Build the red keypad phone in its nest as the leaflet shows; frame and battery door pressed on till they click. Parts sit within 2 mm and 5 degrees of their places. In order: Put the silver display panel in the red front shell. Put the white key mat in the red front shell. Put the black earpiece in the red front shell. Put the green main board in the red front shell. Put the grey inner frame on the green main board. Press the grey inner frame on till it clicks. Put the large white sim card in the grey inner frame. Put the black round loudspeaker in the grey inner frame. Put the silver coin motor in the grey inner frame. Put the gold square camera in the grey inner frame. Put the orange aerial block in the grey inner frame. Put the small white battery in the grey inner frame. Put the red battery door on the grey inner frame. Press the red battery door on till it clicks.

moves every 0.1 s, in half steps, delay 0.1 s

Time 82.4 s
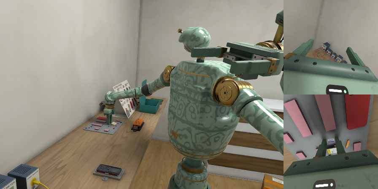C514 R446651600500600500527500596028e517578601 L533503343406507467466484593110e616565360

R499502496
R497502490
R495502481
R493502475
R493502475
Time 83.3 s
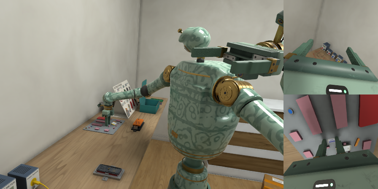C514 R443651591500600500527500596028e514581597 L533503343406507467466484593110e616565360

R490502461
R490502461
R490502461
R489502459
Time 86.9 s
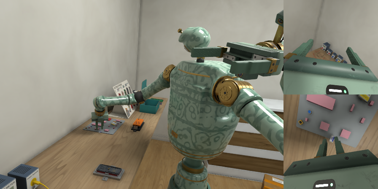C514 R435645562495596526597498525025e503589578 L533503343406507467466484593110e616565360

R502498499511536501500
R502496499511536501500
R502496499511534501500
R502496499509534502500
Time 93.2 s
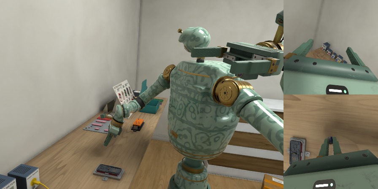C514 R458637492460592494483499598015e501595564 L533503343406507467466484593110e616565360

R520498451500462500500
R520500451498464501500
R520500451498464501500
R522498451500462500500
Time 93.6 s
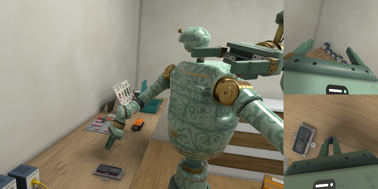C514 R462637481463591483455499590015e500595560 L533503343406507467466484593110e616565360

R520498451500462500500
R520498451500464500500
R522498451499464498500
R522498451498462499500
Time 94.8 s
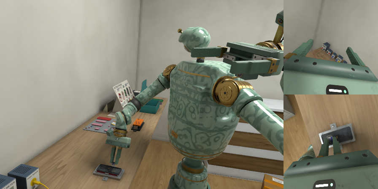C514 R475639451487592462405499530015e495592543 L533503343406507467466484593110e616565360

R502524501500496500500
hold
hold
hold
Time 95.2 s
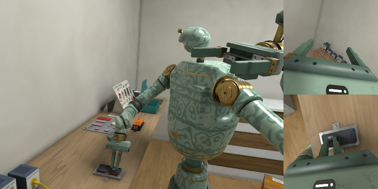C514 R475643450489592461403499525015e496594542 L533503343406507467466484593110e616565360

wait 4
R498506501
R498512501499500502500
R501512502
R502506501
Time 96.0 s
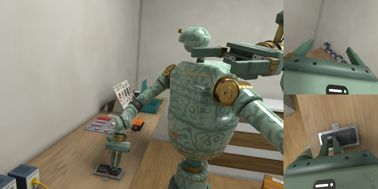C514 R475645450489591461403498525015e497594543 L533503343406507467466484593110e616565360

hold
R500500500
R500500500
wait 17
R502500499500500500506
hold
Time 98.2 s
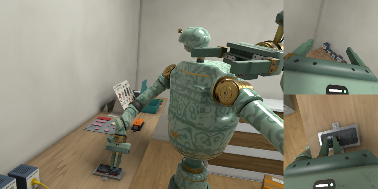C514 R475646451488591461403498525015e497594543 L533503343406507467466484593110e616565360

hold
hold
hold
hold
R500476500500504500500
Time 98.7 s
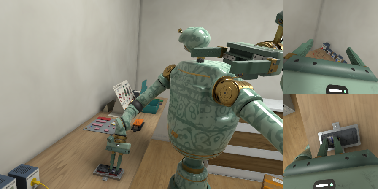C514 R476646450489591461403498525021e497594542 L533503343406507467466484593110e616565360

R499456504500508500500
R497458519500518500500
R494472539499530502500
R494486555499536502500
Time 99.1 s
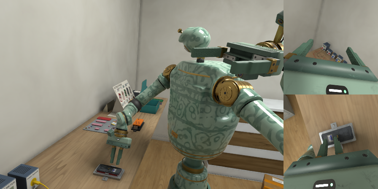C514 R475638455482591462408498538021e495593547 L533503343406507467466484593110e616565360

R495496566500536500500
R492500570500538500500e520510553
R492500570498538501503
R494500572498536501500
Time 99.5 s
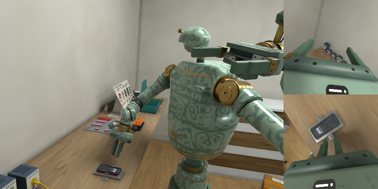C514 R473637470472590468422498563023e499595558 L533503343406507467466484593110e616565360

R494500572500536500500
R492500572501538502500
R492500570501538502500
R494500572500536500500
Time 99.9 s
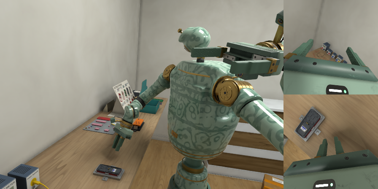C514 R472637486463590477443498582024e503594570 L533503343406507467466484593110e616565360

R494500572498536501500e526498545
R494502572499538502500
R495502574501538502500
R495500574501538502500
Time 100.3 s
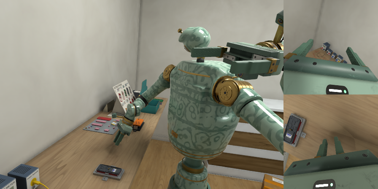C514 R471637502456589487469499595024e509593580 L533503343406507467466484593110e616565360

R494500572500538500503
R495500574500536500500
R495500574501536502500
R495500574502538501500
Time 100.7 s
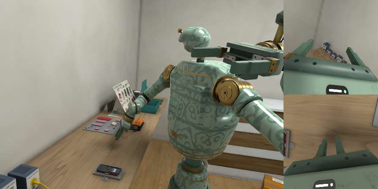C514 R469637518454589499497499600027e513589588 L533503343406507467466484593110e616565360

R497500573502538501500
R497500573501538502500
R497500573501536502500
R497500573502536501500
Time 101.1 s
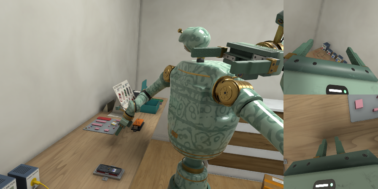C514 R469637534454588513525499597027e516584596 L533503343406507467466484593110e616565360

R497498573502538501500
R499498573501538502500
R499500575500538500503
R499500575502538499500
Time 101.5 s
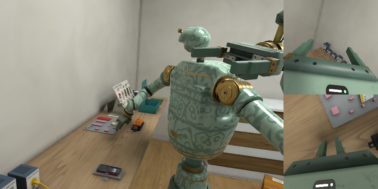C514 R468637551459587526552499586030e519578602 L533503343406507467466484593110e616565360

R499500573502536501500
R499500573502536501500
R501500572501538502500
R501500572501538502500
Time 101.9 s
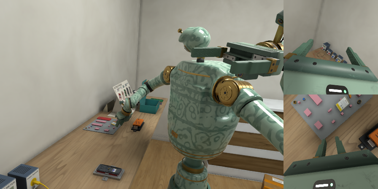C514 R468637567467587537574500568030e520570608 L533503343406507467466484593110e616565360

R501498572502536499500e507470517
R501498572502536499500e504470514
R501500572502538499500
R500500570502538501500
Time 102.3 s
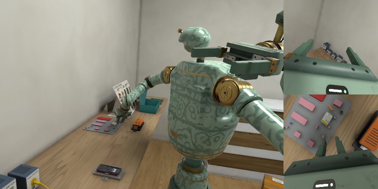C514 R468637583478586546590499544030e520562611 L533503343406507467466484593110e616565360

R500498570502538501500
R503498572502536499500
R502498570502536499500
R502500570502538499500
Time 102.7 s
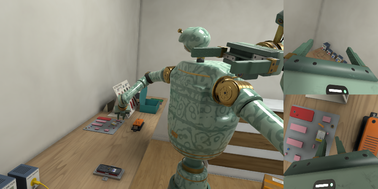C514 R468636598491585551599500517030e520555613 L533503343406507467466484593110e616565360

R502500568502538501500
R501508558502536501500
R501518543502532499500
R502530524502520499500
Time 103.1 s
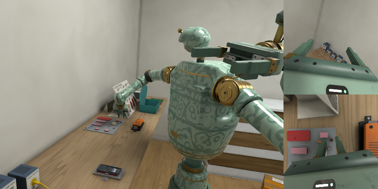C514 R468638611506585553599500490030e520555613 L533503343406507467466484593110e616565360

R502536508500510500500
R502524499
hold
hold
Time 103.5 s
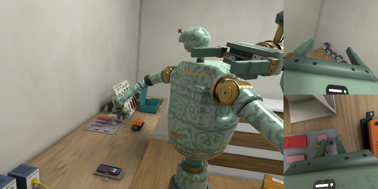C514 R469644612508585552599500485030e520561611 L533503343406507467466484593110e616565360

hold
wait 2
R498510499501502502500
R496520499502504501500
R498522499
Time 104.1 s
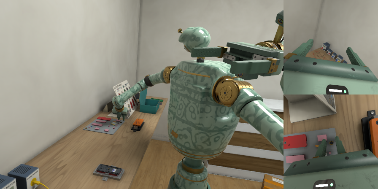C514 R468646612508584553599501484030e520564610 L533503343406507467466484593110e616565360

R498518499
R500510500
hold
hold
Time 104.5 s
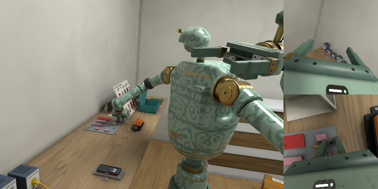C514 R468648612508584553599501483030e520566609 L533503343406507467466484593110e616565360

R500500500498500501483
hold
hold
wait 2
R502498499502500499497
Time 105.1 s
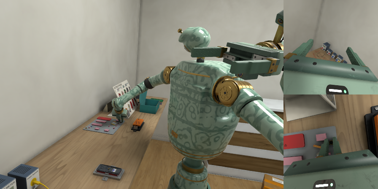C514 R468648612508585552599501483015e520566610 L533503343406507467466484593110e616565360

hold
R500500500
hold
R500496500
R500478500
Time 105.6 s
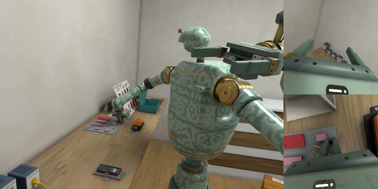C514 R468648612508584553599501483015e520566610 L533503343406507467466484593110e616565360

R499456498500496500500
R499444488500482500500
R497444472499472498500
R495466443499466498500
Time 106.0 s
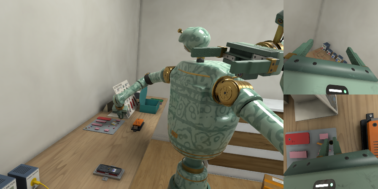C514 R468637609502584554600500495015e520555613 L533503343406507467466484593110e616565360

R495488419498464501500
R494498406500464500500
R493500405500464500500
R495500404500462500500
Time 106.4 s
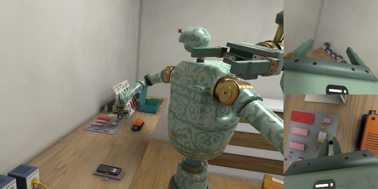C514 R466636589488584552597500523015e519564610 L533503343406507467466484593110e616565360

R496500406500462500500
R494500406500464500500
R495500404498464501500e494560462
R495500404498462501500
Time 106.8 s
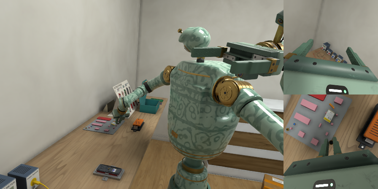C514 R465636568474585546587500549015e517576603 L533503343406507467466484593110e616565360

R496500406500462500500
R495500404500464500500
R495498404500464500500
R497498404500462500500
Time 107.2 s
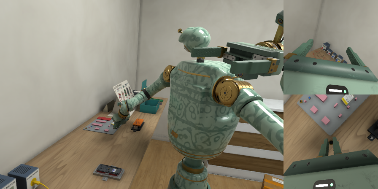C514 R464636547462585538570499572015e514587592 L533503343406507467466484593110e616565360

R497500404498462501500
R497500404499464502500
R496498402501464502500
R496498402500462500500
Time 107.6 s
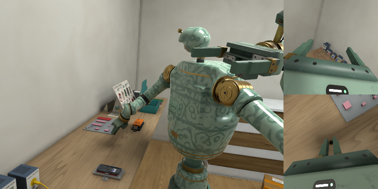C514 R463636525453584526547499588015e510594580 L533503343406507467466484593110e616565360

R497498404498462501500
R499500403498464501500
R501500402498464501500
R499498403500462500500
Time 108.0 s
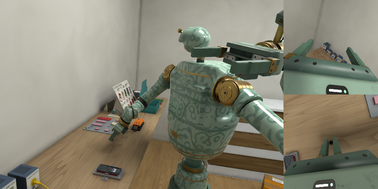C514 R462636503448584512520499598015e505597567 L533503343406507467466484593110e616565360

R499498403500462500500
R501500402498464499500
R501500402498464499500
R501498402498462501500
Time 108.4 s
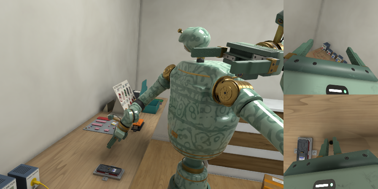C514 R462636482447585497492499600015e500596555 L533503343406507467466484593110e616565360

R501498402498462501500
R501498402498462501500
R501500404500464500500
R502506413499464498500
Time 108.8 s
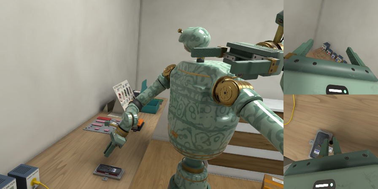C514 R462636460449584483465498594015e495593541 L533503343406507467466484593110e616565360

R501514427498468499500
R501526458498480499500
R501534487498490501500
R501524502
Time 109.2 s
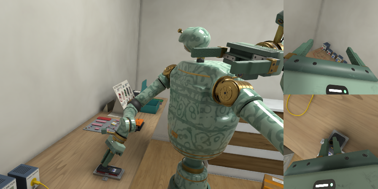C514 R462641449453585474449498586015e494591535 L533503343406507467466484593110e616565360

R501508504
hold
hold
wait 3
R501506502
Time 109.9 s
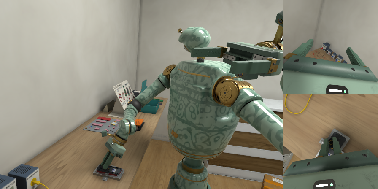C514 R462642450453584474449499586015e495592536 L533503343406507467466484593110e616565360

R502512501
R502512501
R500508500
R500504500
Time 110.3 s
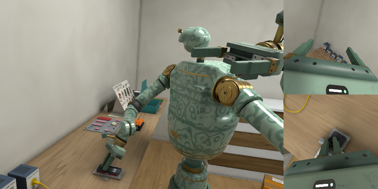C514 R462645450453584474449499586015e495592536 L533503343406507467466484593110e616565360

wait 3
R502502501
hold
hold
R500500500500500500507
hold
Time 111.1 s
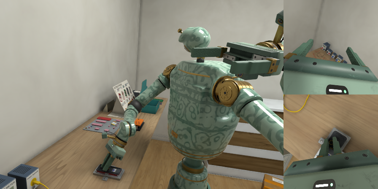C514 R462645450453584473449499586016e495592536 L533503343406507467466484593110e616565360

hold
hold
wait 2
R500478500500502500500
R498456507500506500500
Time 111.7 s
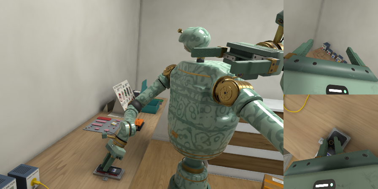C514 R463643450453584474450499587022e495592536 L533503343406507467466484593110e616565360

R486456535501516502500
R474470567499528502500
R464484588499534502500
R458496600501534502500
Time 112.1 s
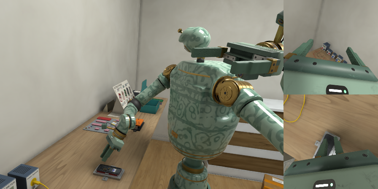C514 R458636463448583482466499594022e494592544 L533503343406507467466484593110e616565360

R459500604501534502500
R460500606501534502500
R460498606501536504500
R460500606501536504500
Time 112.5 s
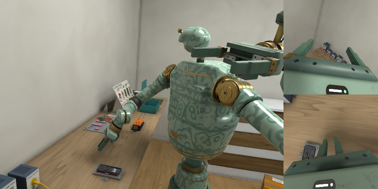C514 R449636486443582496492499600022e496591558 L533503343406507467466484593110e616565360

R460500606501534504500
R460500606501534502503
R462500605501534502500
R462500605501534502500
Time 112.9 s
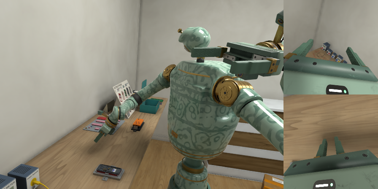C514 R440636509443581511518499598025e497588570 L533503343406507467466484593110e616565360

R462500605501534504500
R462500605501534504500
R462500605502534501500
R462498605502536501500
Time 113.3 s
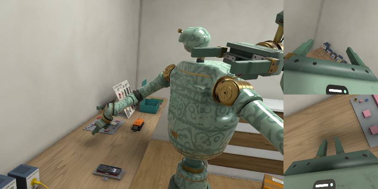C514 R432636533446580526543499590025e499584579 L533503343406507467466484593110e616565360

R464500605503534503500
R466500604503534503500
R466498604501534502500
R464498605501534502500
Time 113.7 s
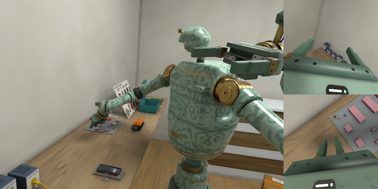C514 R424636556454579541565499576025e499580584 L533503343406507467466484593110e616565360

R463498603503534503500
R465500601503534503500
R470510591502534501500
R476520575502530501500
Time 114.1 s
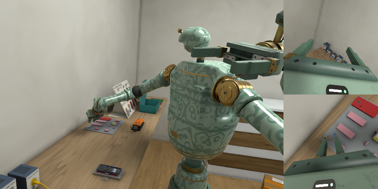C514 R416637578465577553583499556025e497578583 L533503343406507467466484593110e616565360

R486532541501518502500
R497536511501508502500
R501524498
hold
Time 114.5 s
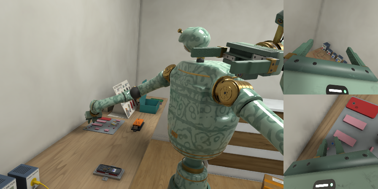C514 R415643584469577556588500548025e496580579 L533503343406507467466484593110e616565360

hold
hold
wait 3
R500504500500496500500
R500508500500490500500
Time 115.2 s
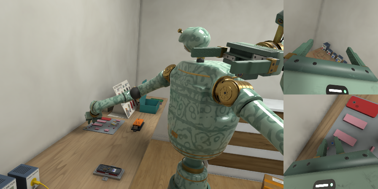C514 R415643583469577556587500549025e496580579 L533503343406507467466484593110e616565360

R501510502500484500500
R501512502500484500500
R502518501500490500500
R502522499
